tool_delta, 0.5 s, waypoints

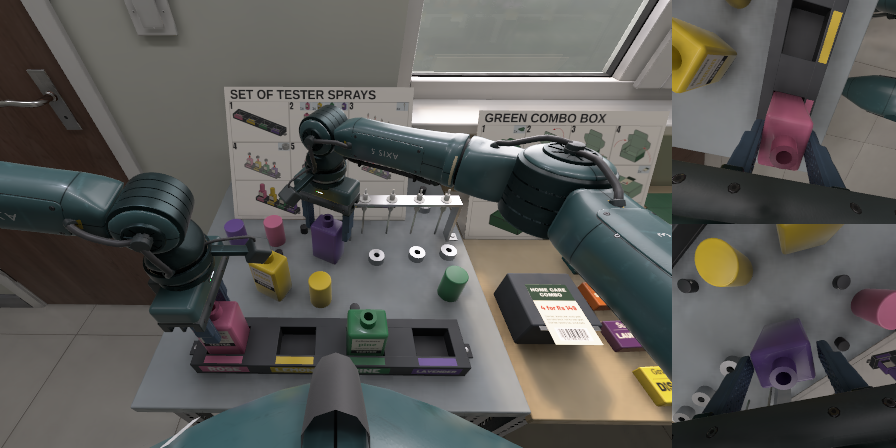R -16 420 417, 1 100 -1, -88 1 47, 73. L -173 398 209, 0 100 0, -1 0 -100, 44. Base. Head 0 45. Camera 504, 0 70 71, 100 0 0

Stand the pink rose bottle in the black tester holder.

R500500506500500500500 L500500519500500500492 B500500500
